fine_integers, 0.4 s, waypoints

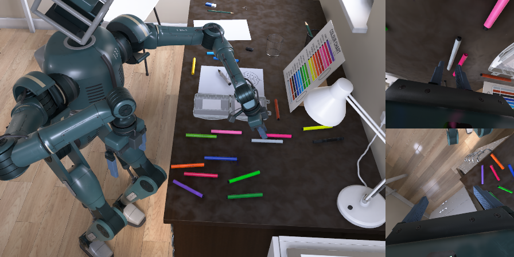R 400 -221 1064, -1 -1 -100, 0 100 -1, 110. L 579 336 809, 38 22 -90, -50 87 0, 27. Base. Camera 972 -772 1937, -39 60 -70, 83 55 1
40020,-22121,106391,-3,-31334,122,11000,57868,33615,80862,-7005,26074,1600,2744,0,0,0

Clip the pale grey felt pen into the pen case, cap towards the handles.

40018,-22125,106402,-3,-31336,120,11000,59601,35502,76655,-7108,26103,1719,2744,1,0,0
